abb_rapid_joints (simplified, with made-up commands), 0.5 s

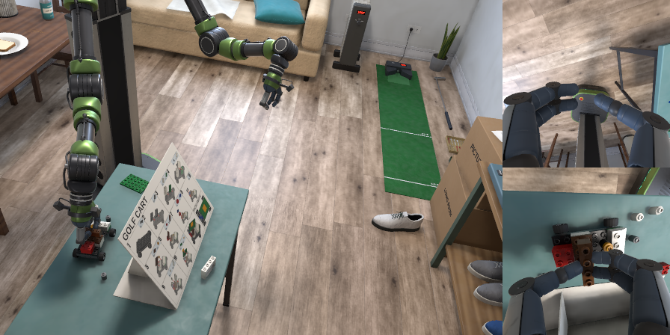R joints 42 35 54 -10 -60 -158, 536 -649 81, -7 14 -99, -48 86 16, 9, tips 0 -12 127, 12 14 130, -12 14 130. L joints 0 33 78 41 -104 106, 655 150 207, 0 0 -100, 5 -100 0, 20, tips 0 19 129, 12 -18 131, -12 -18 131. Torso joints 659. Base. Camera 1359 -1168 1142, -38 67 -64, 82 56 10
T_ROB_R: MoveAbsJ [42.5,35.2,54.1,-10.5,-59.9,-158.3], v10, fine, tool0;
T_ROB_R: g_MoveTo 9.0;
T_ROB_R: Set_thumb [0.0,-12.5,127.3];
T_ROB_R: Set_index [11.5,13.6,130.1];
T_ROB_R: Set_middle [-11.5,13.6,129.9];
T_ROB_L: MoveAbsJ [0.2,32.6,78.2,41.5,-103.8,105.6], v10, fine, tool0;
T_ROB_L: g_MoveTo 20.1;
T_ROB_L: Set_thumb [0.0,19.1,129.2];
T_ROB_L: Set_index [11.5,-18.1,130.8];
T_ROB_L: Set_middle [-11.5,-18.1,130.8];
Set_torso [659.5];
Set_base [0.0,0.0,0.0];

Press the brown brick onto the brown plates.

T_ROB_R: MoveAbsJ [42.5,35.4,52.5,-10.8,-58.0,-157.8], v20, fine, tool0;
T_ROB_R: g_MoveTo 0.0;
T_ROB_R: Set_thumb [0.0,2.8,118.0];
T_ROB_R: Set_index [11.5,-2.2,120.3];
T_ROB_R: Set_middle [-11.5,-2.2,120.1];
T_ROB_L: MoveAbsJ [0.2,32.6,78.1,41.4,-103.8,105.6], v10, fine, tool0;
T_ROB_L: g_MoveTo 20.5;
T_ROB_L: Set_thumb [0.0,19.3,129.3];
T_ROB_L: Set_index [11.5,-18.4,131.0];
T_ROB_L: Set_middle [-11.5,-18.4,131.0];
Set_base [-0.1,-0.1,0.0];
